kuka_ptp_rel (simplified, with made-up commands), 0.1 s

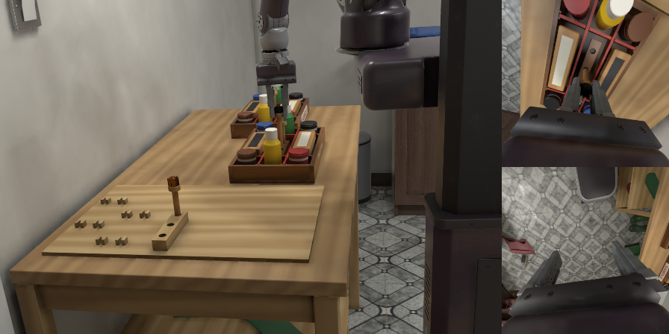R joints -7 -16 30 118 0 48 7, 312 -159 354, 0 0 -100, 0 100 0, 94. L joints 30 41 23 94 0 23 -25, 400 385 132, -1 0 -100, -7 100 0, 22. Torso joints 811. Base. Camera -994 297 480, 94 11 -33, 9 -99 -8

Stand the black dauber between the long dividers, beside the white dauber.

L: PTP_REL {A1 0.05, A2 0.42, A3 0.13, A4 -0.22, A5 0.00, A6 -0.34, A7 -0.05}
L: GRIP(0.3)
